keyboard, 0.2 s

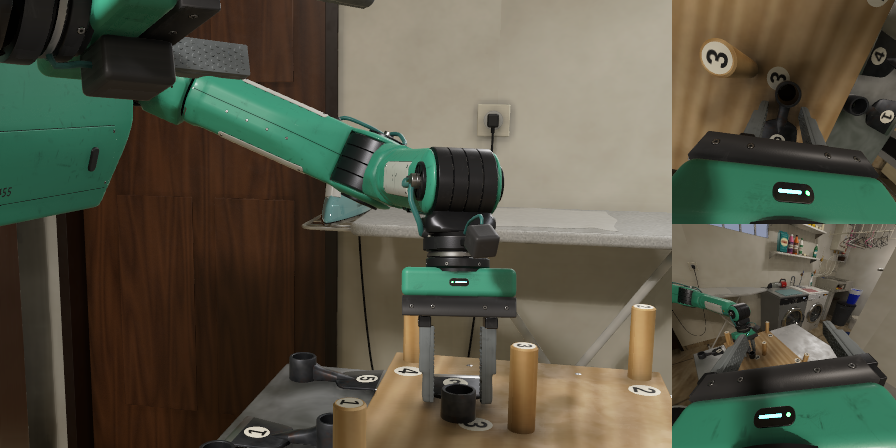R -30 -39 464, 79 7 61, 60 -28 -74, 110. L 121 288 770, -2 97 -24, -100 0 9, 45. Camera 341, 0 16 99, 100 0 0

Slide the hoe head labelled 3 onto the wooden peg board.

L> f1
